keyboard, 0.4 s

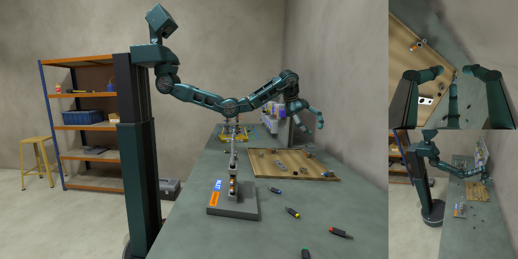R 499 180 774, 46 81 -37, -1 -41 -91, 44, tips 0 -31 153, 26 15 152, -26 15 153. Base. Camera 342, -1 20 98, 100 3 0

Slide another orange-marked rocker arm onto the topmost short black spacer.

> f35
